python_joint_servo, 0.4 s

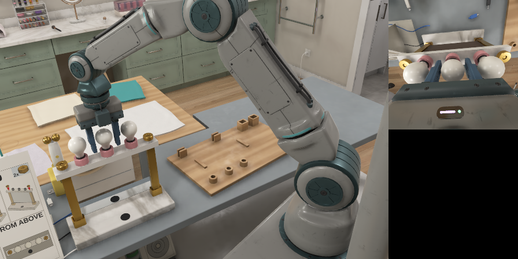R joints -21 31 -1 88 0 61 35, 581 189 256, 0 0 -100, -26 -97 0, 53. Torso joints 602. Camera -158 560 759, 62 -59 -51, -71 -70 -5
arm.servo_j([-0.360, 0.547, -0.016, 1.536, 0.007, 1.057, 0.608])
arm.gripper.move(0.053)
torso.move(0.602)

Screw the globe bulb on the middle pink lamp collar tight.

arm.servo_j([-0.359, 0.514, -0.016, 1.476, 0.006, 1.151, 0.608])
